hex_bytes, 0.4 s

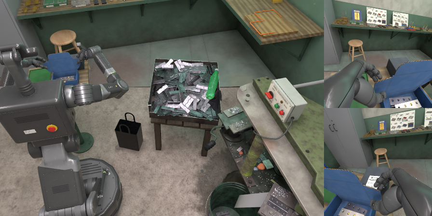R -614 1070 1415, -70 71 -11, -15 1 99, 31, tips 15 24 125, 23 70 126, 6 70 125, -10 40 66, -22 39 60. L -828 1070 1371, 68 71 17, 25 0 -97, 31, tips 15 -24 124, 23 -69 125, 6 -70 125, -10 -40 66, -22 -39 60. Base. Camera 2017, -2 74 67, 100 2 0

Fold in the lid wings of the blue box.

8008008007DE80D81BCD57FE8568017FE7B18038007BB80280080080080080080080380A8068207FF7DBCAD7FC7B680680084E7F87FE84A805800800800800800800800800800
